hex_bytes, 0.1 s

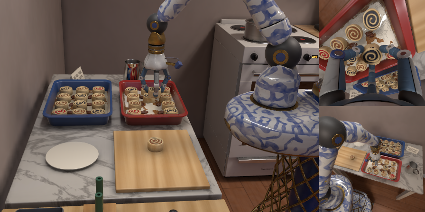R 10 527 1295, 2 100 -1, -82 1 -57, 42, tips 0 -29 146, 25 14 146, -25 15 146. Base. Camera 631, 2 41 91, 100 -5 0

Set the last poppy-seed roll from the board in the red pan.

79A7EF84B800800800B91800800800800800800800800800800800800
